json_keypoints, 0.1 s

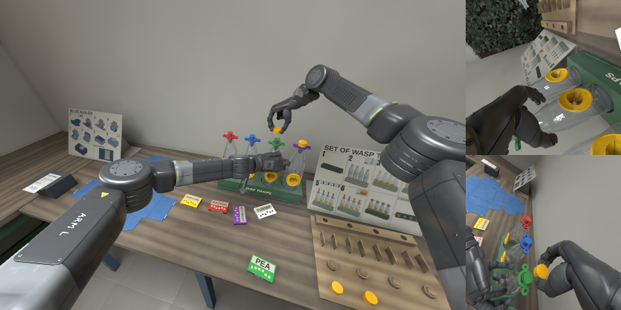R 669 -178 342, 0 0 -100, 70 71 0, 24, tips 15 28 124, 24 67 125, 7 68 125, -10 43 56, -22 42 51. L 631 -169 214, 89 -26 -37, 28 96 0, 70, tips 15 -6 125, 23 -90 126, 6 -93 125, -10 -40 65, -21 -39 59. Base. Head 0 36. Camera 85 -2 645, 80 0 -59, 0 -100 0
{"right": {"points": [669.4, -178.6, 461.6, 654.0, -193.6, 341.6, 684.6, -162.4, 341.7], "thumb": [15.1, 28.5, 124.2], "index": [23.6, 66.6, 125.5], "middle": [6.6, 67.8, 125.3], "ring": [-10.0, 43.3, 56.0], "little": [-22.1, 42.2, 51.0]}, "left": {"points": [523.9, -138.0, 257.9, 643.6, -125.7, 213.5, 618.4, -212.5, 213.5], "thumb": [15.4, -6.1, 125.2], "index": [23.4, -90.5, 125.8], "middle": [6.4, -92.6, 125.5], "ring": [-9.8, -40.3, 65.0], "little": [-21.1, -39.3, 58.6]}, "base": [0.0, 0.0, 0.000], "head": [0.002, 0.627]}

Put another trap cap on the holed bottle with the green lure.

{"right": {"points": [669.0, -178.4, 461.9, 658.7, -188.2, 341.9, 679.1, -167.4, 342.0], "thumb": [15.5, 38.1, 122.0], "index": [23.7, 63.0, 124.4], "middle": [6.5, 62.7, 123.3], "ring": [-10.1, 43.5, 55.6], "little": [-21.8, 42.2, 51.2]}, "left": {"points": [538.1, -142.3, 249.9, 659.0, -125.9, 205.6, 631.5, -220.8, 205.6], "thumb": [14.8, 0.2, 124.4], "index": [23.9, -93.7, 125.1], "middle": [6.4, -93.7, 125.1], "ring": [-9.8, -40.2, 65.6], "little": [-21.0, -39.0, 60.1]}, "base": [0.0, 0.1, 0.000], "head": [0.004, 0.629]}
